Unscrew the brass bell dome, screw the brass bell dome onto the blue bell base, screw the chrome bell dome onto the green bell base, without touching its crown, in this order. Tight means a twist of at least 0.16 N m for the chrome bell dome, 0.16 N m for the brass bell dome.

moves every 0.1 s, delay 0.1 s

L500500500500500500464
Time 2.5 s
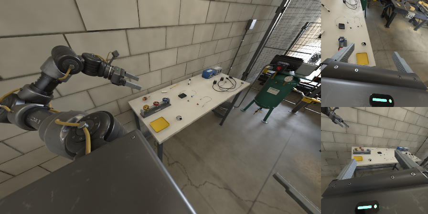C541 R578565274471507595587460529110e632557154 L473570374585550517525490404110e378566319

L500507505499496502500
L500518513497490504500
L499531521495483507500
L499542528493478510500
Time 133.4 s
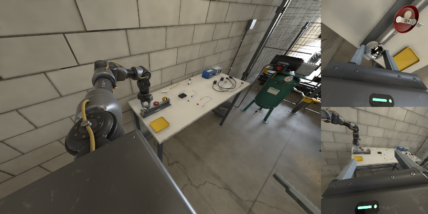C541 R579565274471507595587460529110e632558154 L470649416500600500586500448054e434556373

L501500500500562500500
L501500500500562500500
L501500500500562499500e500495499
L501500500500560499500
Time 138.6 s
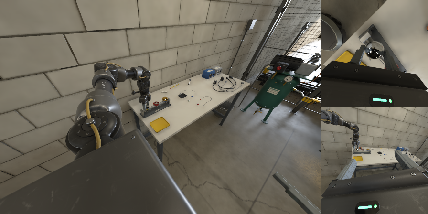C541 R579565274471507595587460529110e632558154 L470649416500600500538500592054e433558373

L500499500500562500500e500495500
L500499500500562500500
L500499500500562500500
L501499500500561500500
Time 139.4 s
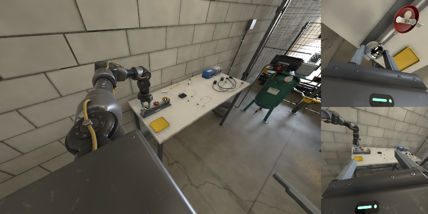C541 R579565274471507595587460529110e633558154 L470649416500600500585500448054e434557373

L500499500500562500500
L501499500500562500500
L501499500500561499500
L501499500500560499500
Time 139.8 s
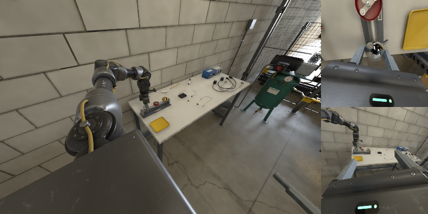C541 R579565274471507595587460529110e632558154 L470649416499600500517500401054e434555373

L501499500500554500500e501495500
L500499500500544500500
L500499500500526500500
L500499500500510500500
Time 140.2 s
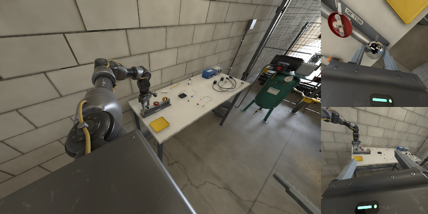C541 R579565274471507595587460529110e632558154 L470649416500600500445500416054e434554373

hold
hold
L501499500500485500510
L501499500500467500508
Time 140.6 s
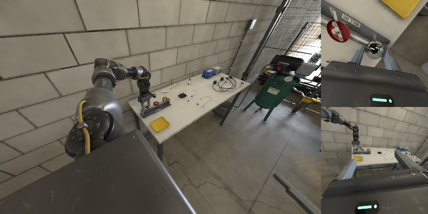C541 R579565274471507595587460529110e632558154 L470649416500600500438500421054e434554373

L501499500500452500500
L500500500500444500500
L499500499500440500500
L499500499500438500500
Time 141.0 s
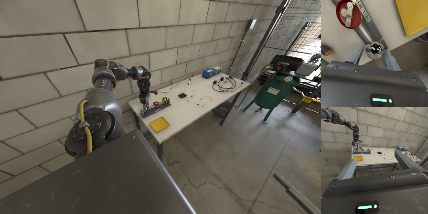C541 R579565274471507595587460529110e632558154 L470649416500600500492500400062e434555373

L499500499500438500500e498500500
L500500500500439500500
L501499500500439500500
L500500500500439500500
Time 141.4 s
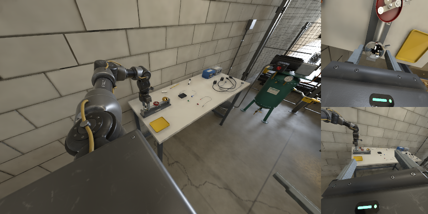C541 R579565274471507595587460529110e633558154 L470649416500600500570500429062e434556373

L499500500500439500500
L499500500500439500500
L500500500500439500500
L500500500500439500500e500499500
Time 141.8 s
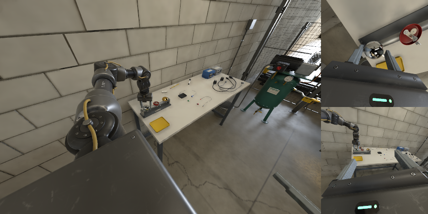C541 R578565274471507595587460529110e632558154 L470649416500600500600500506062e433557373

L500500499500439500500
L501499500500439500500
L500500500500439500500
L500500500500439500500
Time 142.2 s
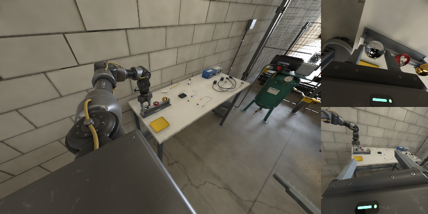C541 R578565274471507595587460529110e632558154 L470649416500600500561500579062e433558373

L499500500500439500500
L500499500500439500500
L500500499500439499500
L500500499500440499500e498499501
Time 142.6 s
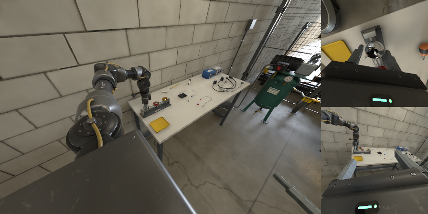C541 R579565274471507595587460529110e632558154 L470649416500600500481500598062e433559373

L500500500500447500500
L501499500500457500500
L500500500500474500500
hold
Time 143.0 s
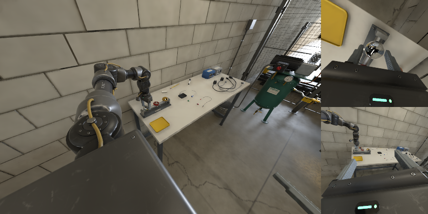C541 R579565274471507595587460529110e632558154 L470649416500600500420500560062e433559373

hold
L500499500500500500500
hold
hold
L501500500500516500486
